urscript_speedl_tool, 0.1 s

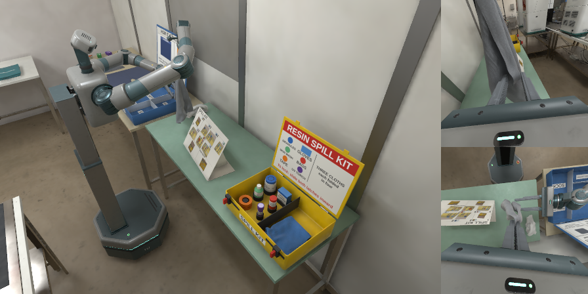R -276 730 1729, -16 99 4, -30 -9 95, 3. L -344 930 1738, 47 37 -80, -86 0 -51, 36. Base. Camera 2094, -2 63 78, 100 4 0

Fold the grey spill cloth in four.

speedl(in_tool([0.000, 0.000, 0.000, 0.00, 0.00, 0.00]), a=5) # right
rq_move(243) # right
speedl(in_tool([0.000, 0.000, 0.000, 0.00, 0.00, 0.00]), a=5) # left
rq_move(254) # left
set_base([0.000, 0.000, 0.00])
